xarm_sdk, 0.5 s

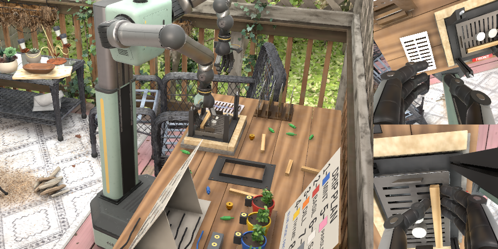R 434 -61 82, 0 -1 -100, -97 -25 0, 17, tips 0 -18 144, 23 16 146, 0 17 146, -23 16 146. L 401 179 252, 0 0 -100, -13 -99 0, 28, tips 0 24 145, 23 -22 147, 0 -22 147, -23 -22 147. Base. Camera 1340 -1790 1113, -44 76 -47, 86 51 2
right.set_servo_cartesian([434.4, -61.0, 82.2, -179.9, -0.5, -75.7])
right.set_gripper_position(112)
right.move_thumb(0.0, -17.5, 144.2)
right.move_index(23.0, 16.3, 146.3)
right.move_middle(0.0, 16.7, 145.7)
right.move_ring(-23.0, 16.3, 145.9)
left.set_servo_cartesian([400.8, 178.7, 252.3, 180.0, 0.1, -7.5])
left.set_gripper_position(188)
left.move_thumb(0.0, 23.8, 145.1)
left.move_index(23.0, -22.0, 146.8)
left.move_middle(0.0, -21.8, 146.9)
left.move_ring(-23.0, -21.8, 146.6)
base.move(0.0, 0.0, 0.0)

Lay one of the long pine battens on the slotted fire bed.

right.set_servo_cartesian([434.6, -60.9, 97.4, -179.9, -0.5, -75.7])
right.set_gripper_position(151)
right.move_thumb(0.0, -22.1, 144.2)
right.move_index(23.0, 18.1, 146.2)
right.move_middle(0.0, 18.4, 145.7)
right.move_ring(-23.0, 21.0, 146.9)
left.set_servo_cartesian([400.9, 178.7, 252.3, 180.0, 0.1, -7.5])
left.set_gripper_position(190)
left.move_thumb(0.0, 24.1, 145.5)
left.move_index(23.0, -22.1, 146.9)
left.move_middle(0.0, -21.9, 147.0)
left.move_ring(-23.0, -21.5, 147.0)
base.move(0.1, -0.1, 0.0)
